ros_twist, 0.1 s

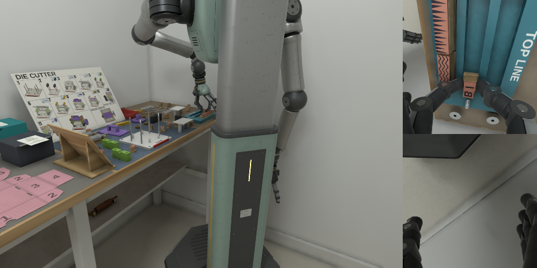R 151 -334 433, 1 -5 -100, 99 11 0, 126, tips 0 -75 145, 23 74 147, 0 74 147, -23 74 147. L 433 -44 861, -2 -18 -98, 73 67 -13, 14, tips 0 17 145, 23 -86 141, 0 -15 147, -23 -87 140. Base. Camera -863 419 1207, 89 -31 -34, -32 -95 2

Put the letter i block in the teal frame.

right_twist: {linear: {x: 0.000, y: 0.000, z: 0.000}, angular: {x: 0.00, y: 0.00, z: 0.00}}
right_gripper: {position: 0.126}
right_thumb: {thumb_x: 0.000, thumb_y: 0.000, thumb_z: 0.000}
right_index: {index_x: 0.000, index_y: 0.000, index_z: 0.000}
right_middle: {middle_x: 0.000, middle_y: 0.000, middle_z: 0.000}
right_ring: {ring_x: 0.000, ring_y: 0.000, ring_z: 0.000}
left_twist: {linear: {x: 0.000, y: 0.000, z: 0.000}, angular: {x: 0.00, y: 0.00, z: 0.00}}
left_gripper: {position: 0.015}
left_thumb: {thumb_x: 0.000, thumb_y: 0.000, thumb_z: 0.000}
left_index: {index_x: 0.000, index_y: 0.000, index_z: 0.000}
left_middle: {middle_x: 0.000, middle_y: 0.000, middle_z: 0.000}
left_ring: {ring_x: 0.000, ring_y: 0.000, ring_z: 0.000}
cmd_vel: {linear: {x: 0.000, y: 0.000}, angular: {z: 0.00}}
